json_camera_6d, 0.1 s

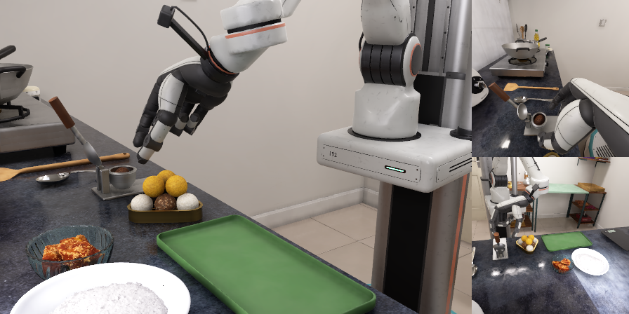R -160 -22 870, -52 84 14, -27 -31 91, 40, tips 21 24 176, 21 109 178, 9 62 106, -14 57 94, -31 56 84. Camera 309, 0 -96 -28
{"arm": {"position": [-0.160, -0.022, 0.870], "rotation": [-0.812, -0.434, -0.390, -0.269, -0.315, 0.910], "gripper": 0.040, "thumb": [0.021, 0.024, 0.176], "index": [0.021, 0.109, 0.178], "middle": [0.009, 0.062, 0.106], "ring": [-0.014, 0.057, 0.094], "little": [-0.031, 0.056, 0.084]}}

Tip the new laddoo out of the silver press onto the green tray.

{"arm": {"position": [-0.164, -0.010, 0.881], "rotation": [-0.795, -0.549, -0.257, -0.113, -0.281, 0.953], "gripper": 0.040, "thumb": [0.021, 0.024, 0.176], "index": [0.021, 0.109, 0.178], "middle": [0.009, 0.061, 0.106], "ring": [-0.014, 0.057, 0.094], "little": [-0.030, 0.056, 0.084]}}
